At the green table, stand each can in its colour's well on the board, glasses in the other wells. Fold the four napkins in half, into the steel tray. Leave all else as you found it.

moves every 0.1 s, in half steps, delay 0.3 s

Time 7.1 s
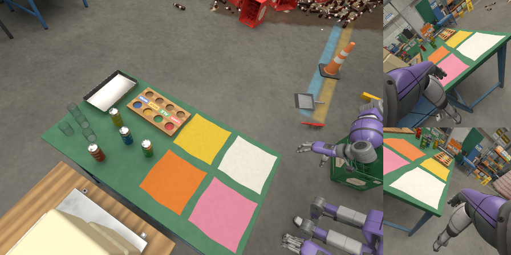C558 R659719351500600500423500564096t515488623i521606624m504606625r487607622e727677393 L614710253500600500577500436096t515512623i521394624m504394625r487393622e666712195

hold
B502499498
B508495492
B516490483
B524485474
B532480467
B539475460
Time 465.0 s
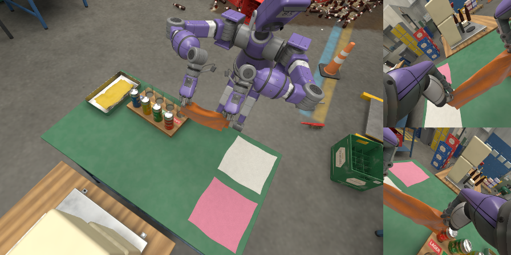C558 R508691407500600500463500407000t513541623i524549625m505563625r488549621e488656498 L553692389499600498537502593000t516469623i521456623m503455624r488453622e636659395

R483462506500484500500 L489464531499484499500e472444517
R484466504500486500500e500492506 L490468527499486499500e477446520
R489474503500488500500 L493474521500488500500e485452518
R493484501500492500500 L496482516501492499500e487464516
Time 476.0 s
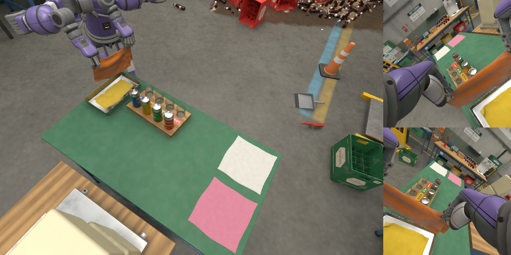C558 R393678449500600500577500437000t511542622i524548625m505563625r488548622e305651485 L424678486502600499423502564000t517469623i521456623m503455624r488453622e461639552

B498480516
B498483514
B499486512
B499489510
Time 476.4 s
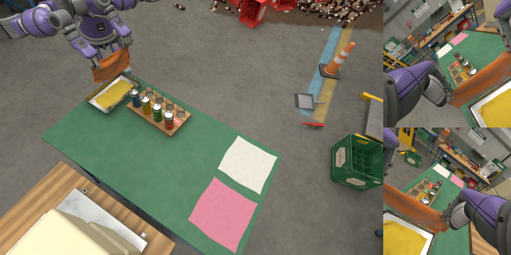C558 R393678448500600500581500442000t511542622i524548625m505563625r488548622e303652477 L421678486502600499419502559000t517469623i521456623m503455624r488453622e453639554

B499492507
B499495504
hold
hold
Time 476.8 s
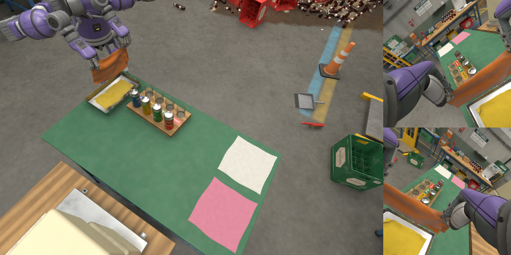C558 R392678446500600500583500444000t511542622i524548625m505563625r488548622e301652472 L419678486502600500417502556000t517469623i521456623m503455624r488453622e449639555

hold
hold
hold
hold
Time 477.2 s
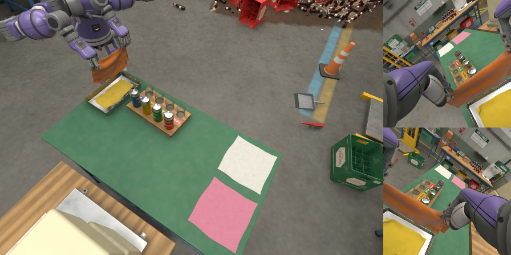C558 R392678446500600500583500445000t511542622i524548625m505563625r488548622e301652472 L419678486502600500417502556000t517469623i521456623m503455624r488453622e448639556

hold
hold
hold
R493504501 L494504503
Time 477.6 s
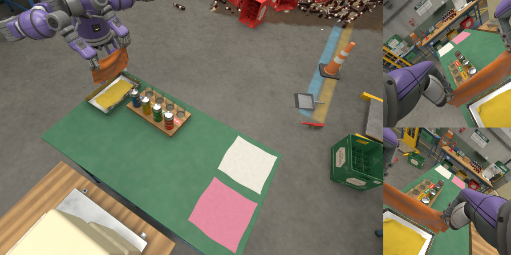C558 R392678446500600500583500445000t511542622i524548625m505563625r488548622e301652472 L419678486502600500417502556000t517469623i521456623m503455624r488453622e448639556

R486508506 L486508506500502500500e497490503
R477512509 L479510507e493480504
R472514511500502500500 L473512510e487470504
R466518514 L468516513e484472501
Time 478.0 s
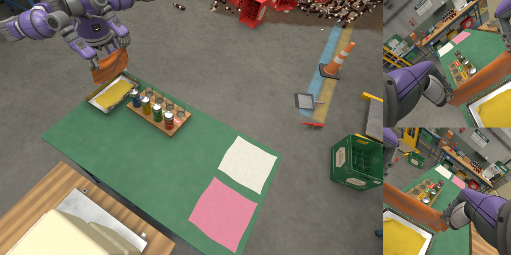C558 R391678447500600500583500445000t511542622i524548625m505563625r488548622e300652472 L418679487502600500417502556000t517469623i521456623m503455624r488453622e448639556

R462520516 L463520514500502500500e486486494
R459522516 L460522514e490496490
R459518516500502500500 L460520514
R460522517 L462522516501502501500
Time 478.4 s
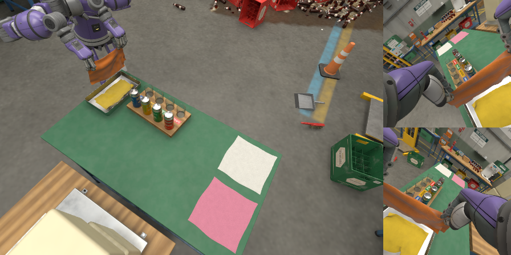C558 R385682449500600500583500444000t511542622i524548625m505563625r488548622e294654473 L412682489502600499418502557000t517469623i521456623m503455624r488453622e445634556

R462524516 L462524516
R463526514 L465526513
R465530513 L468530513e482492487
R468536513501502501500 L470536510500502500500e477486489
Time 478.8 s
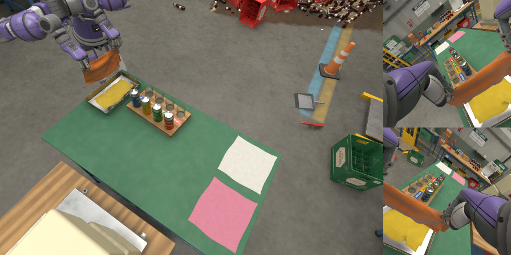C558 R376686453500600500582500443000t511542622i524548625m505563625r488548622e284657475 L403687492502600500418502558000t517469623i521456623m503455624r488453622e443634553

R475538511 L475538509e482494487
R480540509 L480542509
R486544506 L487544507
R492548503 L490548504
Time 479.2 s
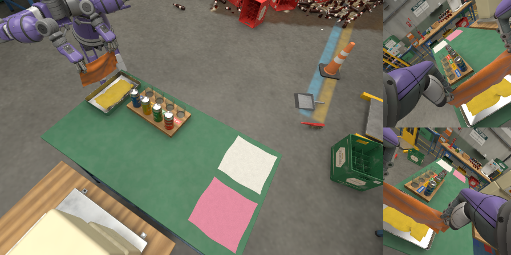C558 R368693456500600500582500442000t511542622i524548625m505563625r488548622e276660478 L396694495502600499419502558000t517469623i521456623m503455624r488453622e439633550

R494548503 L494548503
R497548503 L497546500
R499546501 L499546501
R499540499 L499540501
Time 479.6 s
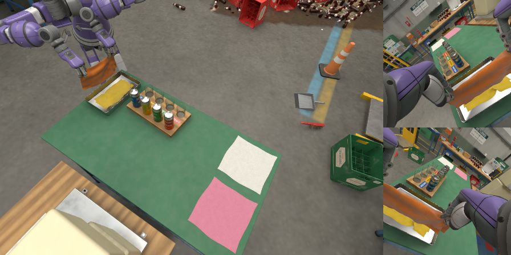C558 R366703457500600500582500442000t511542622i524548625m505563625r488548622e272664480 L393704496502600500419502558000t517469623i521456623m503455624r488453622e437636546

R500534500 L500534500
R499524501 L500524500
R499516501 L500516500e497500497
L499508501e494498497
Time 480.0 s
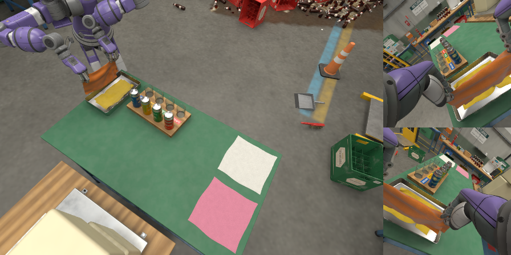C558 R365713457500600500582500442000t511542622i524548625m505563625r488548622e271667481 L393713497502600500419502558000t517469623i521456623m503455624r488453622e436642543

R500504500
hold
hold
hold
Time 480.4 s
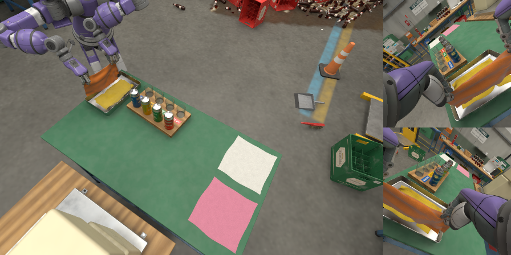C558 R365716458500600500582500442000t511542622i524548625m505563625r488548622e270668481 L393716497502600500419502558000t517469623i521456623m503455624r488453622e436643542

hold
hold
R501504501 L501506501
R503508500499500499500 L503510500
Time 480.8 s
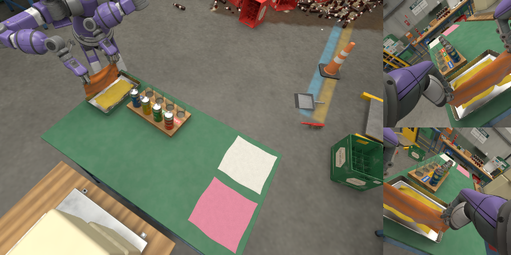C558 R365716457500600500582500442000t511542622i524548625m505563625r488548622e270668481 L393716497502600500419502558000t517469623i521456623m503455624r488453622e436643542

R504512501 L504514501499500499500
R506516500 L506516500
R508520500499500499500e503500497 L507518499499500499500
R511522497 L513522496
R514522494499500496500 L514522494497500497500
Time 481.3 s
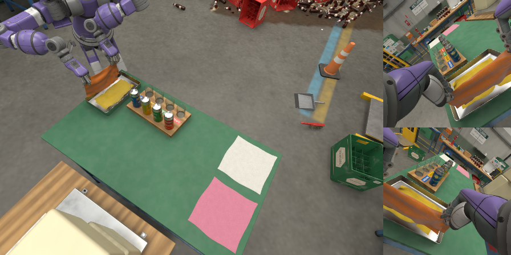C558 R366717458501600500582499442000t511542622i524548625m505563625r488548622e270669481 L394718497502600499419502558000t517469623i521456623m503455624r488453622e436644542

R514522494499500496500 L514520494499500496500
R513520493496500496500 L514520494499500496500
R514520491496500496500 L514520491496500496500
R514518491499500496500 L514518491496500496500
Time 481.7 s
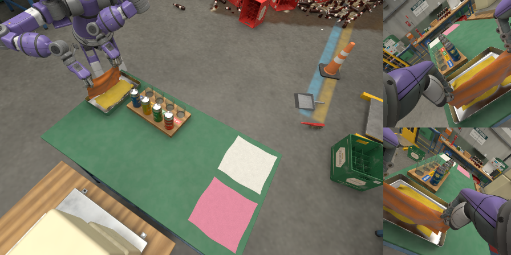C558 R368722457502600499582498442000t511542622i524548625m505563625r488548622e272670480 L396722496503600498419504558000t517469623i521456623m503455624r488453622e437647541

R517518491499500496500 L517518491497500494500
R517518491496500496500 L517518491
R517518491496500496500 L516518490497500497500
R516518490497500494500 L516516490496500496500
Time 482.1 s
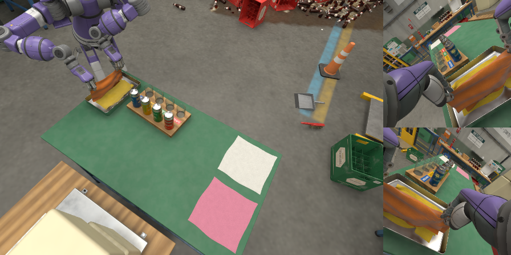C558 R371726455505600497582494442000t511542622i524548625m505563625r488548622e274672479 L399727494507600496419508558000t517469623i521456623m503455624r488453622e437650541

R516518490497500494500 L517518491497500494500
R514518491 L516518490497500494500
R516518490497500497500 L516516490
R516518490497500494500 L516516490497500497500e507520501
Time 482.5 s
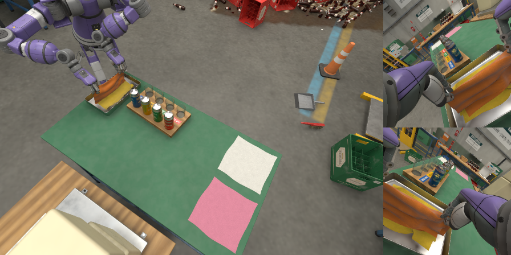C558 R375730453509599495581490443000t511542622i524548625m505563625r488548622e277674478 L403730492510599494419511558000t517469623i521456623m503455624r488453622e438652540

R516518490497500494500 L516518493496500496500e511528503
R516518490496500496500 L516518493497500494500e506524500
R516518493497500497500 L516518490497500494500
R516516490499500496500 L516518490
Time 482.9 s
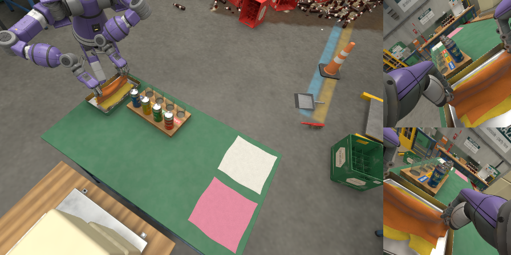C558 R379734451512599493581486443000t511542622i524548625m505563625r488548622e279676477 L406734490513599492420515558000t517469623i521456623m503455624r488453622e438655540

R516518490497500494500 L516518490497500497500e504524501
R514518491496500496500 L516518490496500496500e510530504
R517518491496500496500 L516518490496500496500e506530503
R516518490497500494500 L517518491497500494500e506528503
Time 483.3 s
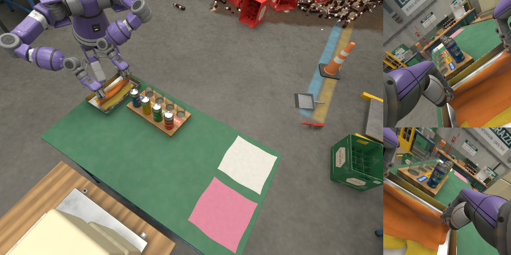C558 R382738449514599491581483443000t511542622i524548625m505563625r488548622e282679476 L410738488516598490420519558000t517469623i521456623m503455624r488453622e439659540

R516516490497500494500 L516516490497500494500e507526504
R513518493 L513518493e503526503
R510512493497500497500 L511512494497500497500e504520504
R507510496 L507510496
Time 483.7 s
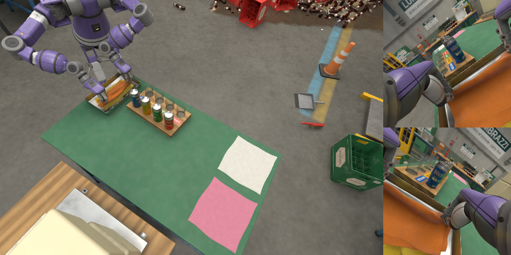C558 R386742446518598488580479444000t511542622i524548625m505563625r488548622e285682475 L414742485519597488421523557000t517469623i521456623m503455624r488453622e441665541

R504508499 L506506497499500499500
hold
hold
R500500500
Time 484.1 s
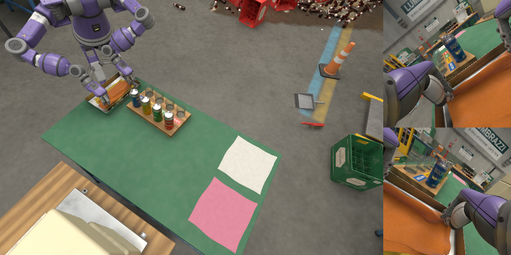C558 R388745445520597487580476444000t511542622i524548625m505563625r488548622e287684475 L416745484521597486422525557000t517469623i521456623m503455624r488453622e442670542

hold
Rr499501500
Rt505509497i497493497m500497499r499505500 Lt500486496i499502498m501498499r499496500
Rt504497500i498506500m500499500r500508500 Lt499495500i500490502m500488501r499489500
Rt504488502i498515501m499501501r500513500 Lt498501501i500483503m500483502r500485501
Rt504486502i499517501 Lt498504501i500482501m500485500r501491499
Rt502489502i498513500r500510500 Lm500490500r500492500
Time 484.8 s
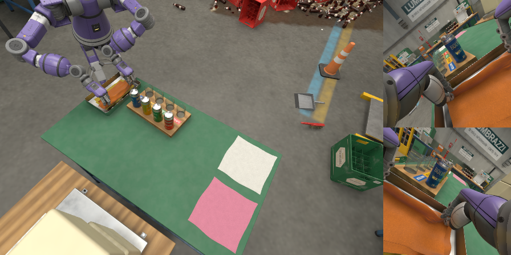C558 R388745445520597487579476444000t511542622i523549625m505563625r488550621e287685475 L416745484522597486422526557000t517468623i521454624m504453624r487451622e442670542

Rt500496501i499504500 Li500495500
hold
Rt500501500
hold
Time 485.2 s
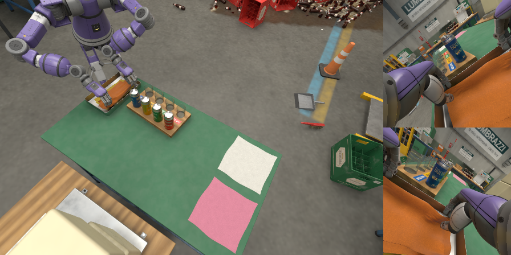C558 R388745445520597487579476444021t515529625i521565626m504564626r488563621e287685475 L416745484522597486422526557019t515470624i521436625m504436625r488438622e442670542

hold
hold
hold
R500492500 L500492500
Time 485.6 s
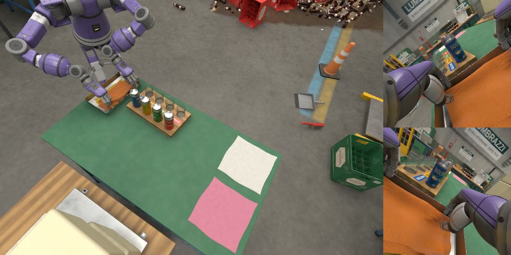C558 R388745445520597487579476444020t515530625i521565626m504564626r488565621e287685475 L416745484522597486422526557020t515471624i521436626m504435625r487436622e442670542

R500482500 L500484500
R500474500 L500474500501500501500
R500468500501500501500 L500466500
R501460499503500503500e500470494 L500458500501500501500
R500454500 L500454500503500503500
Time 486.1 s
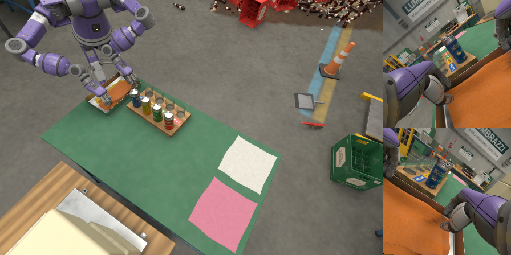C558 R388743445520597487579476444020t515530625i521565626m504564626r488565621e287684475 L416744484522597486422526557020t515471624i521436626m504435625r487436622e442669542

R499450501501500501500 L499452501
R497452503501500504500 L496452501500500503500e504468507
R494450503503500506500 L494450503501500504500e501462507
R493452504504500504500 L493454504504500507500
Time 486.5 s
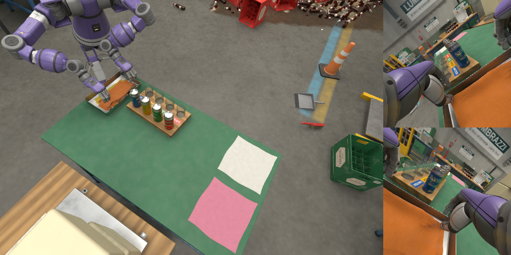C558 R388735445519597488580478444020t515530625i521564626m504564626r488565621e286678474 L416735484520597487421524557020t515471624i521436626m504435625r487436622e444664544

R492452506504500504500 L492454506506500506500
R490454507504500507500 L487454507506500506500
R487452507504500507500 L487454507503500506500
R487456507503500506500 L489456509503500506500
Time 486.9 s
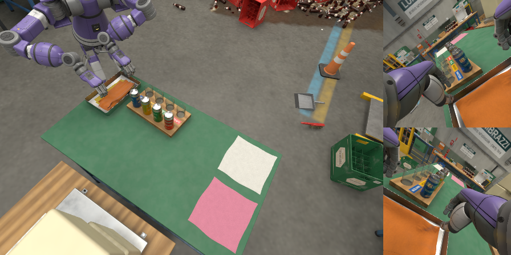C558 R387724445516598490580481444020t515530625i521564626m504564626r488565621e285673474 L415724485517598489421520557020t515471624i521436626m504435625r487436622e445657546

R489460506503500506500 L490462507504500504500
R492468506 L492468503504500504500
R494476503503500503500 L494476503
R496484501 L497484503
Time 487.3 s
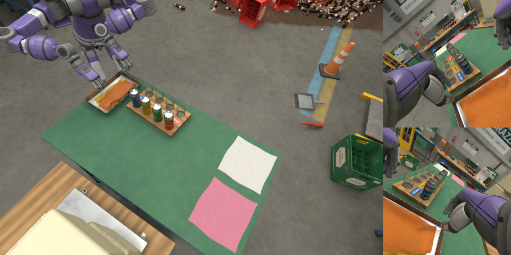C558 R385715447512599492581486443020t515530625i521564626m504564626r488565621e284668474 L412715486513599492420515558020t515471624i521436626m504435625r487436622e446652547

R499492501501500501500 L499492501
hold
hold
hold
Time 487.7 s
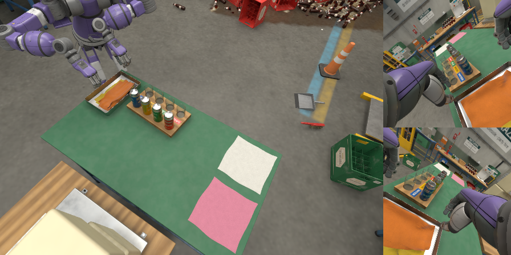C558 R383709448510599494581489443020t515530625i521564626m504564626r488565621e284666474 L411709487511599494420513558020t515471624i521436626m504435625r487436622e446650548

R500512500 L494512500e494500494
R499526501 L487526501500498500500e491506489
R496542504500498503500 L480540503499498499500e486520480
R497552506501498504500 L476552502497498497500e484530476
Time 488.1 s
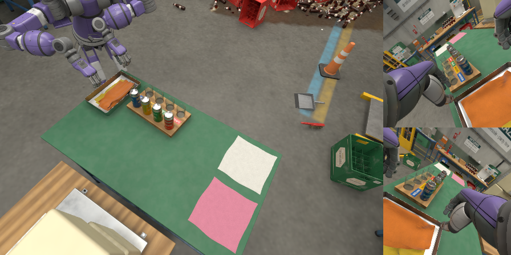C558 R383709448509599494581489443020t515530625i521564626m504564626r488565621e284666474 L411709487511599493420513558020t515471624i521436626m504435625r487436622e446650548

R497558506 L473558502499498499500e477532472
R496556504501498501500 L473558504499496499500
R494556506501498501500 L473556504497496497500
R496556507501498504500 L475554503497498497500
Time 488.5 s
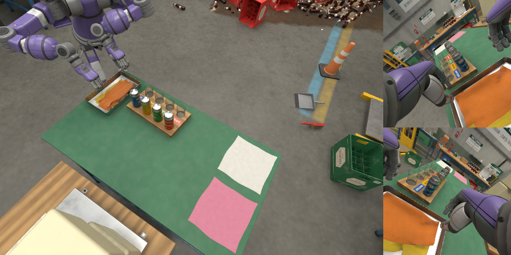C558 R382718449507600495582491443020t515530625i521564626m504564626r488565621e284668474 L406719488512599493419514557020t515471624i521436626m504435625r487436622e443653544

R497558506 L477558503497498497500
R499558504501498501500e507514499 L480560503e476536482
R497558503 L486560503e480534486
R499556501 L489558503e484536490
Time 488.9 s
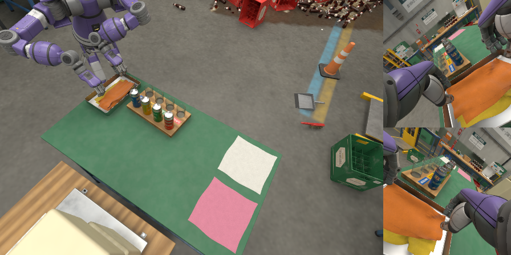C558 R381731451505600497583494445020t515530625i521564626m504564626r488565621e284673474 L401731489514599491418517555020t515471624i521436626m504435625r487436622e438661539

R499548501 L493550501e490532493
R499536501 L499538501e493524496
R500524500 L500528500
R500514500 L500516500
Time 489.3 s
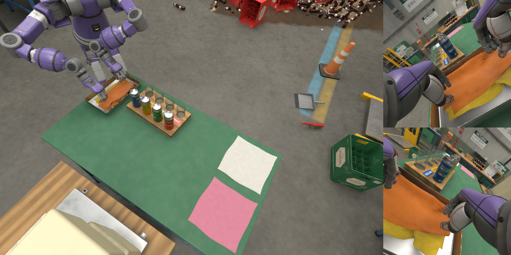C558 R381743451505600497583494445020t515530625i521564626m504564626r488565621e285677474 L398744489515598491418517554020t515471624i521436626m504435625r487436622e433670535

hold
R500502500 L500502500
hold
hold
